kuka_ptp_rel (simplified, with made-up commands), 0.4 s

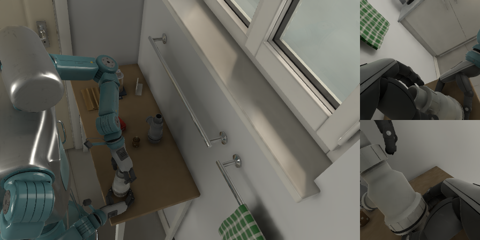R joints -20 19 -27 104 21 5 61, 337 -59 780, 35 88 -31, 93 -37 0, 51, tips 16 12 124, 21 78 125, 5 79 125. L joints 75 21 -93 123 43 -65 45, 335 -53 908, 0 1 -100, -46 89 1, 57, tips 15 -11 124, 22 -83 125, 4 -83 125. Torso joints 314. Base. Camera 184 -605 1949, 34 56 -76, 93 -31 19

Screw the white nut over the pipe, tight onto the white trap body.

R: PTP_REL {A1 0.00, A2 -0.05, A3 0.01, A4 0.00, A5 -0.03, A6 -0.04, A7 -0.03}
R: GRIP(36.5)
L: PTP_REL {A1 -9.49, A2 -13.03, A3 2.98, A4 -1.19, A5 -16.82, A6 -36.69, A7 36.70}
L: GRIP(57.3)
